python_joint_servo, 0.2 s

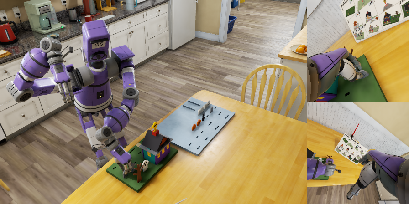R joints 152 60 -65 106 -89 115 -128, 419 -275 497, 0 0 -100, 99 -15 0, 96, tips 15 -12 123, 21 106 124, 4 106 125, -13 107 122. L joints 104 -18 -91 45 37 -84 89, 605 -142 67, 3 7 -100, -94 -34 -5, 8, tips 15 -35 125, 24 -58 125, 7 -58 125, -10 -43 56. Torso joints 403. Base. Camera 1500 -505 1111, -71 44 -55, 56 83 -5
right.servo_j([2.648, 1.045, -1.136, 1.854, -1.556, 2.013, -2.228])
right.gripper.move(0.096)
right.move_thumb(0.015, -0.012, 0.123)
right.move_index(0.021, 0.106, 0.124)
right.move_middle(0.004, 0.106, 0.125)
right.move_ring(-0.013, 0.107, 0.122)
left.servo_j([1.808, -0.320, -1.594, 0.791, 0.647, -1.458, 1.547])
left.gripper.move(0.008)
left.move_thumb(0.015, -0.035, 0.125)
left.move_index(0.024, -0.058, 0.125)
left.move_middle(0.007, -0.058, 0.125)
left.move_ring(-0.010, -0.043, 0.056)
torso.move(0.403)
base.move(0.000, 0.000, 0.000)

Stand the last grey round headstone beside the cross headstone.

right.servo_j([2.648, 1.044, -1.137, 1.855, -1.557, 2.013, -2.227])
left.servo_j([1.869, -0.252, -1.560, 0.914, 0.680, -1.528, 1.534])
left.gripper.move(0.021)
left.move_thumb(0.015, -0.029, 0.125)
left.move_index(0.024, -0.064, 0.125)
left.move_middle(0.007, -0.066, 0.125)
left.move_ring(-0.010, -0.042, 0.061)
